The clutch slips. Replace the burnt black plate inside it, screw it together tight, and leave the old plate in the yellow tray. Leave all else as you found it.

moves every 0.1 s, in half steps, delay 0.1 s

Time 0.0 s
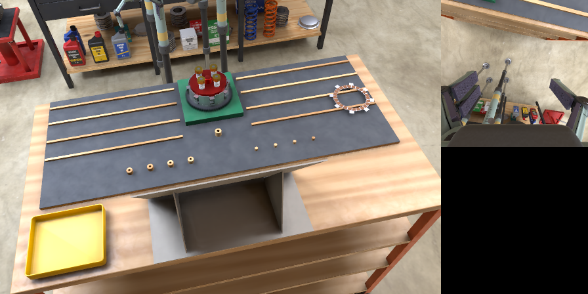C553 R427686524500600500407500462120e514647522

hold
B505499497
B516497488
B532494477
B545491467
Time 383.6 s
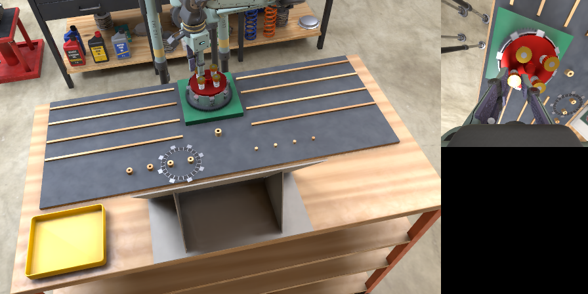C553 R476697477500600500548500412022e549661524

R500498502500536500500e500498500
R500498502500570500500e500502498
R500498502500596500500e500500500
R500498502500608500500e498498500
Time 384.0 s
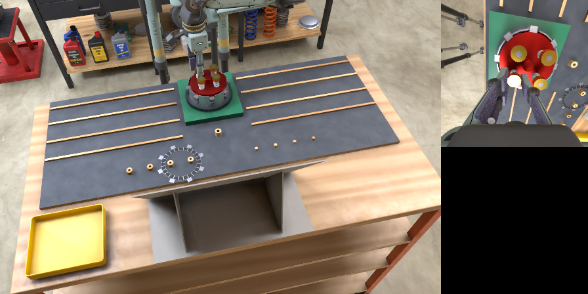C553 R476697477500600500526500404022e549661524

R500498502500614500500e500500500
R500498502500614500500e498502496
R500498502500618500500e498496500
R502498502500618498500e500500498
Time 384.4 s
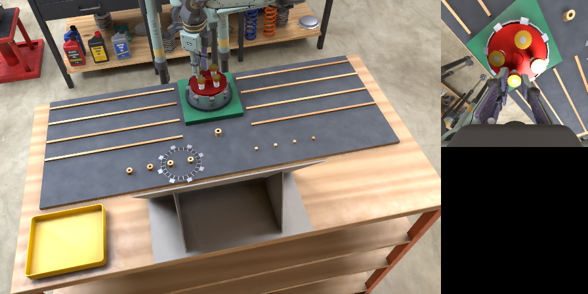C553 R476697477500600500452499412023e549661524

R500500502500614500500e500500500
R500500502500614500500e500502500
R500500500500616500500e498500498
R500500500500618498500e500502496
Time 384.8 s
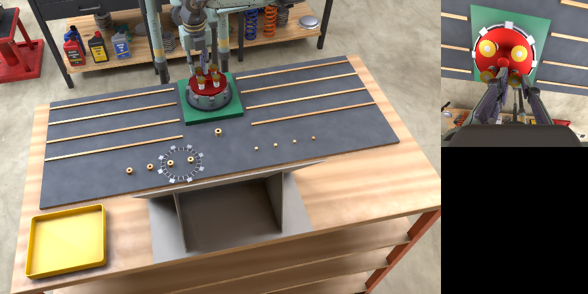C553 R476697477500600500401500486023e549661525

R502500500500616500500e500518484
R500500502500608500500
R500500500500570500500
R500500500500530500500
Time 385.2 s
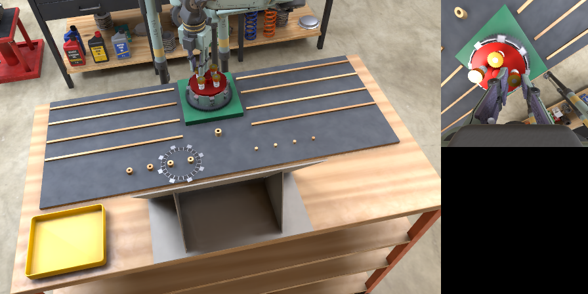C553 R476697477500600499419500558023e549667520

hold
R502500500500502500500
R502500500500500500510
R500500500500500500508
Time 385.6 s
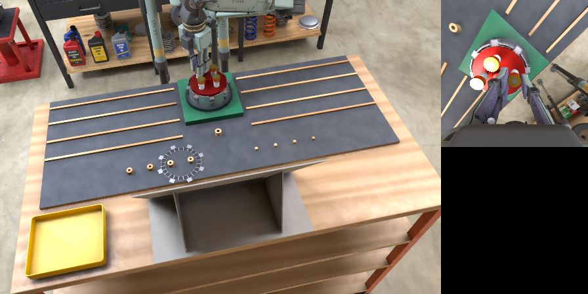C553 R476697477500600500422500563022e549668519

hold
R500500500
R500496500
R500482500e496484504
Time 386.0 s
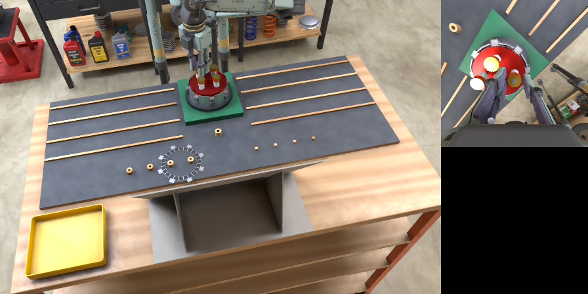C553 R476697477500600500423500563031e549668519

R500466500500498500500
R502460494500484500500
R502464488500466500500
R502478488502438500500e489448528
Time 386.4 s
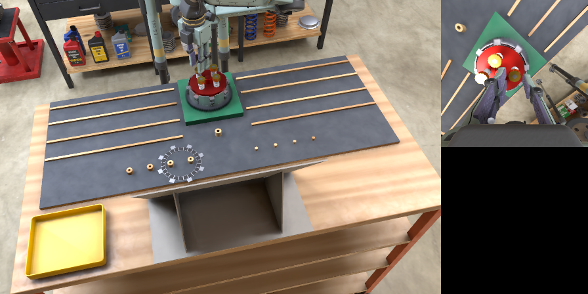C553 R476690476500600500418500557031e547661521

R502492494500414500500e487438546
R500498496500402500500e483434554
R500498496500396500500e485452540
R502498494500394500500e494482512
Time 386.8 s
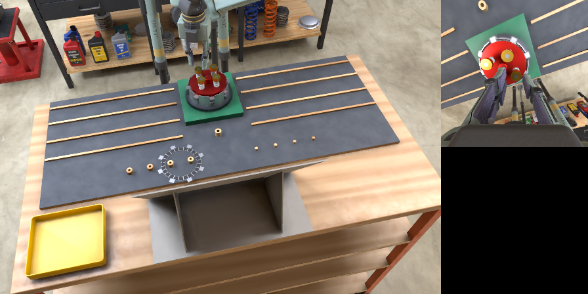C553 R476689475500600500400500509031e545651528

R502498494500396500500e500496502
R502498494500396500500e498494502
R500498496500396500500e498498500
R500498494498396500500e502506494
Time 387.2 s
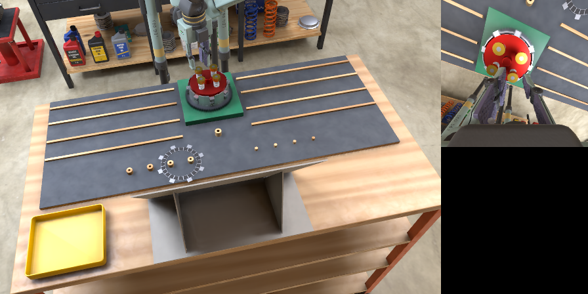C553 R477688473500600500422500437031e544648530

R500500494498398500500e502506494
R502500494500396500500e498496500
R502500494500396500500e498498498
R502500492500394500500e498500496
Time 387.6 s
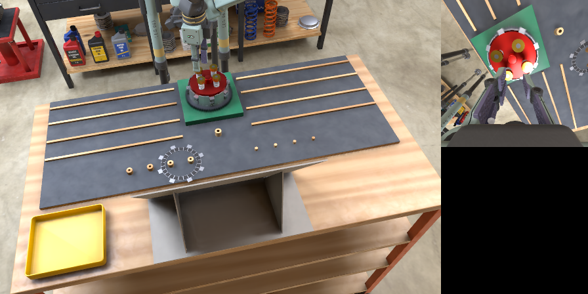C553 R477688472500600500496500400031e544648529

R500500492500396500500e500502494
R500500492500396500500e498498494
R502500492500396500500e502506492
R502500492500394500500e500502496
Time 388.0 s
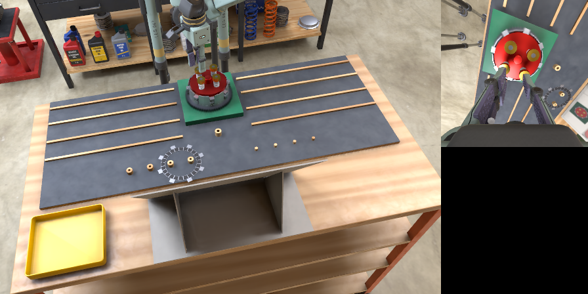C553 R477688470500600500565500424031e543648528

R502500492500394500500e498498498
R502498494500396500500e498498498
R502498494500396500500e500500496
R502500492500394500500e500506490
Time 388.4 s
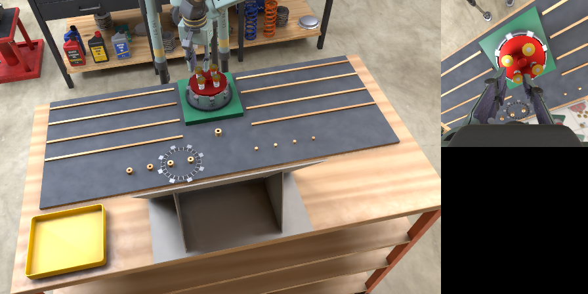C553 R478688469500600500599500490031e543648527

R500500492500396500500e500502494
R500500492500396500500e498498498
R502498492500396500500e498498496
R502500492500396500500e500502494
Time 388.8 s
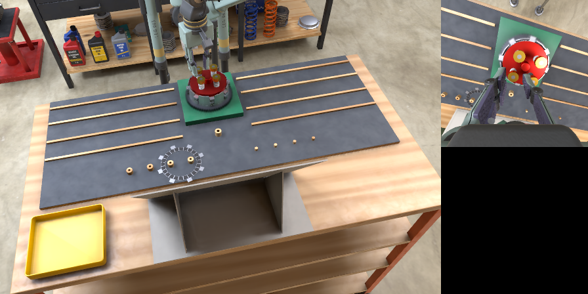C553 R478688467500600500585500553031e543648526

R502500492500396500500e498496498
R502500494500400500500e496496500
R500500494500406500500e496496498
R500500494500428500500e498502494
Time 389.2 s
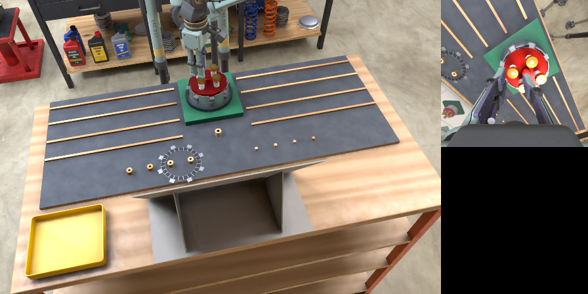C553 R478688466500600500518500598031e543648526

R500500496500450500500
R500500498500474500500
R500500500500490500500
R500500500
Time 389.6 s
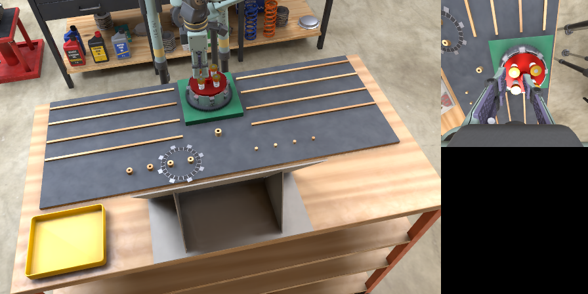C553 R478688465500600500487500599031e542647526

hold
R500502500
R500512500
R500526500e508514496
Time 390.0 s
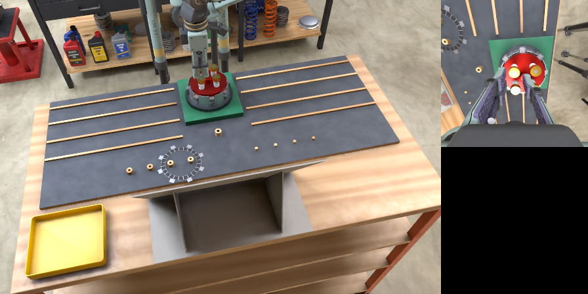C553 R478688465500600500487500599031e542647526

R502530500e508516496
R500526500e506512498
R500520500e504508500
R500518500
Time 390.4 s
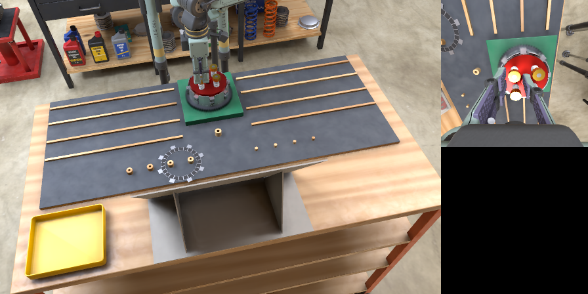C553 R478694465500600500487500599031e543649525

R500516500
R500514500
R500510500
hold
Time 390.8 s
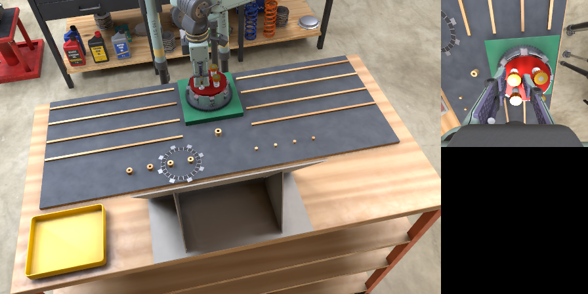C553 R478697465500600500487500599031e544650525

hold
R500498500500500500481
hold
hold
hold
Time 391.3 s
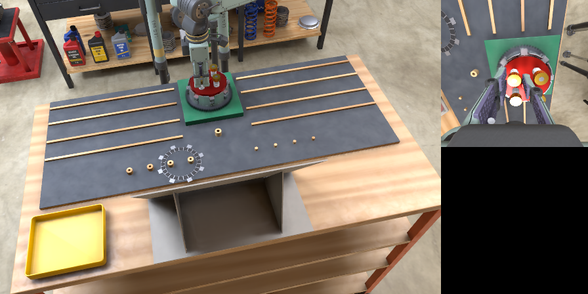C553 R478697465500600500487500599024e544650526

hold
hold
hold
hold
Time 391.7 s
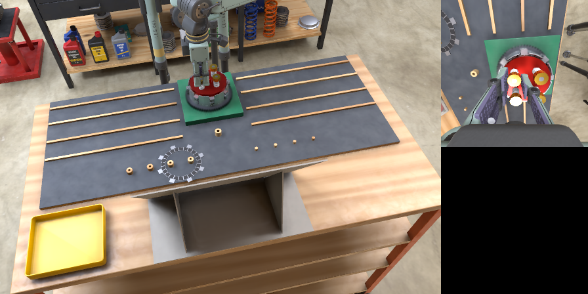C553 R478697465500600500487500599023e544650526

hold
hold
R500500500500528500500
R500500500500558500500
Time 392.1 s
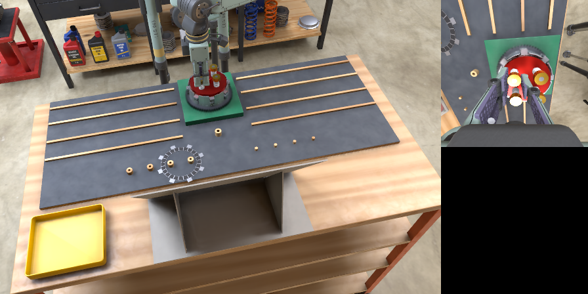C553 R478697465500600500494500600022e544651525

R500500500500584500500e515552466
R500500500500600500500
R500500500500610500500e506536476
R500500500500612500500e502508496
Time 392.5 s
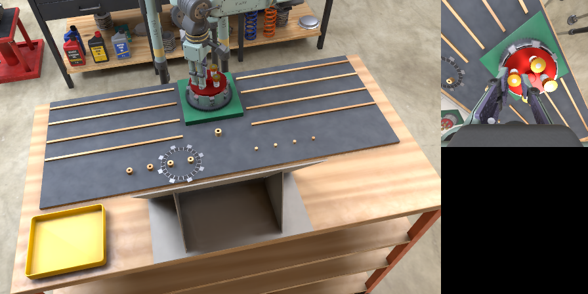C553 R478697465500600500549500587022e546660519

R500500500500614500500e500500500
R500500502500614500500e500500500
R500500502500610500500e500496504
R500500502500612500500e500504498
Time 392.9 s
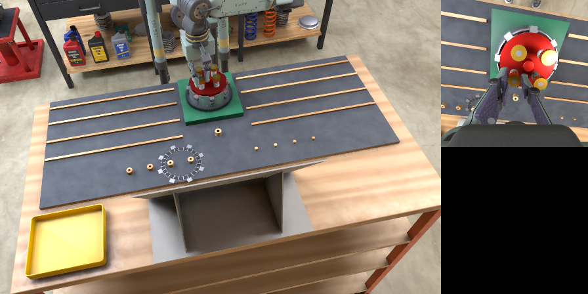C553 R478697465500600500599500515022e547661519

R500500502500612500500e500506496
R500500502500614500500e500498502
R500500502500612500500e500492506
R500500502500604500500e500502500
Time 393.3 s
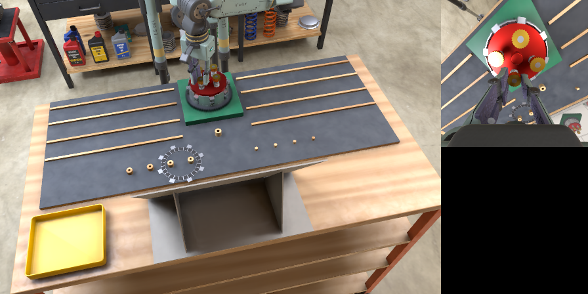C553 R478697465500600500579500439023e547661519

R500500500500566500500
R500500500502528500500
hold
hold
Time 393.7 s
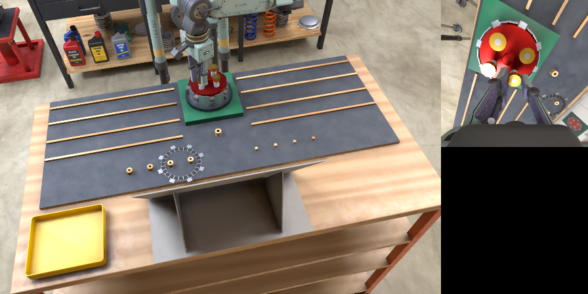C553 R478697465500600500559500419023e547662518

R500500502500536500500e498484510
R500500502500572500500e500492506
R502500502500596500500e500502500
R500500500500610500500e500500500
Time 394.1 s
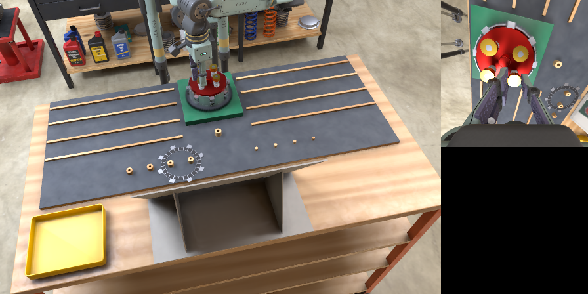C553 R478697465500600500522500402023e547661519

R502500502500616500500e500496504
R500500502500616500500e500506494
R502500502500616498500e500508494
R500500502500614498500e500500498
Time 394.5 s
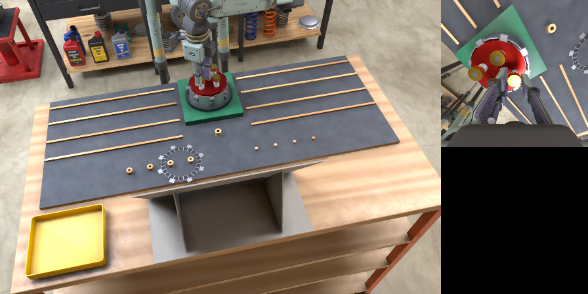C553 R478697465500600500445500417024e547661518

R502500500500618500500e500500500
R500500502500616500500e500502498
R502500500500618500500e500498502
R502500502500616498500e498492504
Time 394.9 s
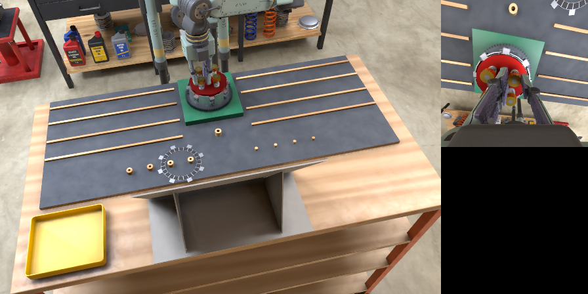C553 R478697465500600500403500474024e547661519

R502500500500618500500e500508494
R502500500500608500500
R502500500500570500500
R502500500500530500500
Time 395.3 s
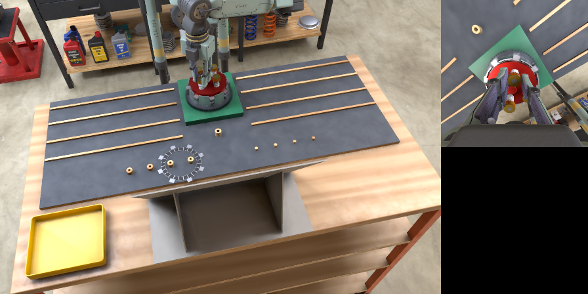C553 R478697465500600500412500548023e547663517

hold
hold
R500500500500502498510
R500500500500502498508
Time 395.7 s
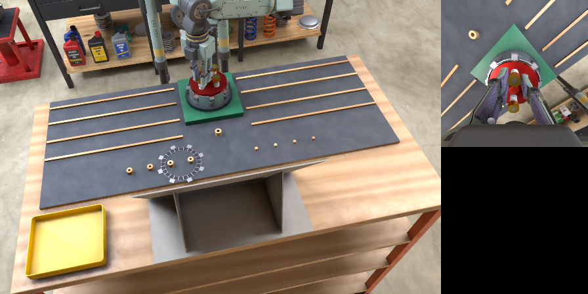C553 R478697465499600500415500553023e547666516

hold
hold
R500496500
R500480500
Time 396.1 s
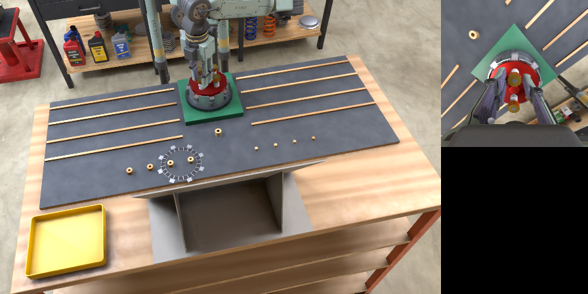C553 R478697465500600500416500554031e547665515

R502464502500496500500
R506458508500480500500e496468518
R510464514500460500500e497460534
R508478512500432500500e495450546
